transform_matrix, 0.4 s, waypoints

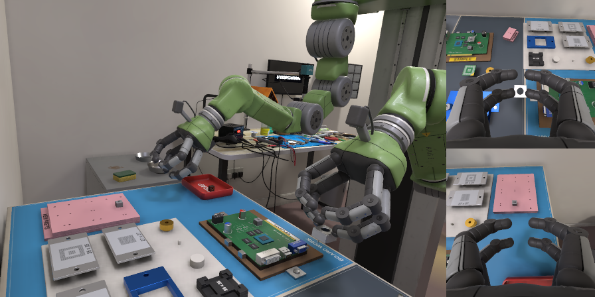R 658 -177 74, 73 -6 -68, -8 -100 0, 24, tips 18 -20 130, 18 20 131, -18 20 131, -18 -20 131. L 617 204 109, 74 -6 -67, -8 -100 0, 9, tips 18 13 131, 18 -13 131, -18 -16 132, -18 16 132. Base. Camera 948 415 289, -60 -77 -23, -80 60 7
right matrix: 0.679 -0.085 0.729 0.658 -0.056 -0.996 -0.063 -0.177 0.732 0.002 -0.682 0.074; gripper: 0.024; thumb: 0.018 -0.020 0.130; index: 0.018 0.020 0.131; middle: -0.018 0.020 0.131; ring: -0.018 -0.020 0.131
left matrix: 0.666 -0.082 0.741 0.617 -0.055 -0.997 -0.061 0.204 0.744 0.000 -0.669 0.109; gripper: 0.009; thumb: 0.018 0.013 0.131; index: 0.018 -0.013 0.131; middle: -0.018 -0.016 0.132; ring: -0.018 0.016 0.132
base: 0.000 0.000 0.000

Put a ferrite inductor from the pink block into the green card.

right matrix: 0.703 -0.086 0.706 0.757 -0.064 -0.996 -0.058 -0.168 0.708 -0.004 -0.706 0.063
left matrix: 0.666 -0.082 0.741 0.617 -0.054 -0.997 -0.062 0.204 0.744 0.002 -0.668 0.109; index: 0.018 -0.013 0.130; middle: -0.018 0.013 0.109; ring: -0.018 -0.013 0.109
